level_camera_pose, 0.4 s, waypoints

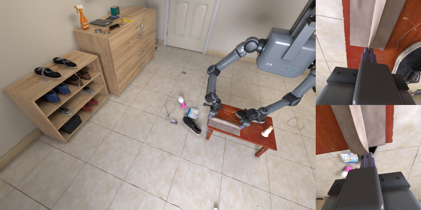R 539 1101 911, 3 100 8, -40 9 -91, 2. L 804 1102 799, 4 100 8, 40 -9 91, 2. Base. Camera 1405, 2 72 69, 100 -3 0
R635775478503600508460509409002 L701776450504600508540491591002 B500500500

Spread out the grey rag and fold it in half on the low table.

R632784471506599515461516409000 L698784442507599515539484591000
